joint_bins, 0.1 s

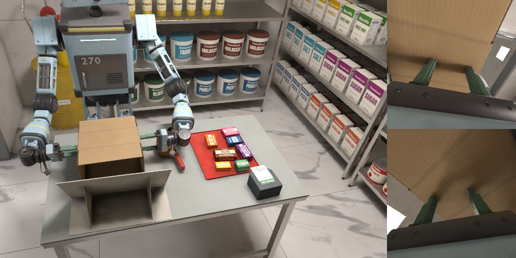R joints 44 6 10 45 -93 102 -162, 513 -144 137, -1 100 0, -47 0 -88, 65. L joints 48 28 -44 48 140 -80 -18, 510 157 133, 2 -100 -1, 0 -1 100, 64. Torso joints 510. Base. Camera 1660 59 1124, -75 23 -61, 24 97 6

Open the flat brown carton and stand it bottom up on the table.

123 127 129 146 130 127 144 151 127 133 129 142 128 134 140 148 128 128 128 128
